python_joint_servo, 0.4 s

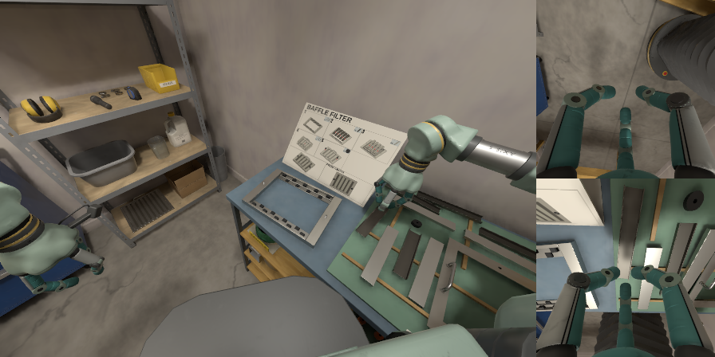R joints 96 79 -96 109 -121 108 -11, 393 -446 981, -2 4 -100, -99 -12 2, 20, tips 0 -18 146, 15 9 146, -15 9 146. L joints 110 78 -107 133 -120 109 -81, 332 361 1005, 1 0 -100, -17 -99 0, 34, tips 0 25 147, 22 -12 146, -21 -12 147. Torso joints 389. Base. Camera 106 -16 1429, 72 -13 -68, -18 -98 0
right.servo_j([1.676, 1.376, -1.678, 1.904, -2.112, 1.892, -0.200])
right.gripper.move(0.020)
right.move_thumb(0.000, -0.018, 0.146)
right.move_index(0.015, 0.009, 0.146)
right.move_middle(-0.015, 0.009, 0.146)
left.servo_j([1.926, 1.366, -1.861, 2.319, -2.094, 1.896, -1.409])
left.gripper.move(0.034)
left.move_thumb(0.000, 0.025, 0.147)
left.move_index(0.022, -0.012, 0.146)
left.move_middle(-0.021, -0.012, 0.147)
torso.move(0.389)
base.move(0.000, 0.000, 0.000)

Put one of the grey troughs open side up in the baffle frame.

right.servo_j([1.612, 1.411, -1.725, 1.833, -2.097, 1.782, -0.632])
right.move_index(0.016, 0.009, 0.146)
right.move_middle(-0.016, 0.009, 0.146)
left.move_index(0.022, -0.012, 0.147)
left.move_middle(-0.021, -0.013, 0.147)
